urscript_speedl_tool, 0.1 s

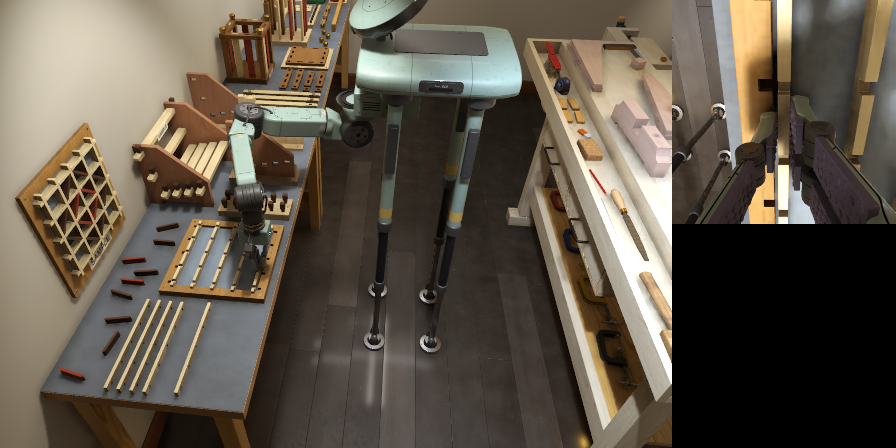R -237 1090 1022, 1 100 0, -99 1 11, 8. Base. Camera 1133, -1 68 74, 100 1 0

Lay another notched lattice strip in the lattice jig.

speedl(in_tool([-0.002, -0.014, -0.011, 0.06, 0.00, 0.00]), a=5)
rq_move(205)
set_base([0.000, 0.000, 0.00])
